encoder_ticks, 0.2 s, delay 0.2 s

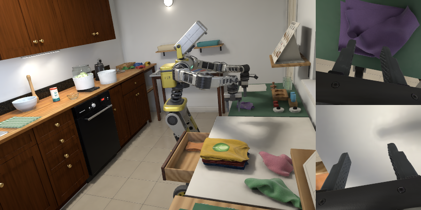R joints 87 55 -100 114 83 -79 -25, 398 -225 897, 1 0 -100, 99 -10 1, 60. L joints 69 24 -72 82 70 -96 48, 497 107 897, 0 0 -100, -10 -100 0, 40. Torso joints 426. Base. Camera 364 -1817 1501, -28 91 -31, 96 25 -14
3033,2679,906,3340,2987,1155,1761,60,2831,2324,1229,2980,2841,956,2595,40,426,0,0,2048

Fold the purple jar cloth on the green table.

3033,2679,906,3340,2987,1155,1761,60,2842,2270,1223,2902,2839,973,2521,40,426,0,0,2048
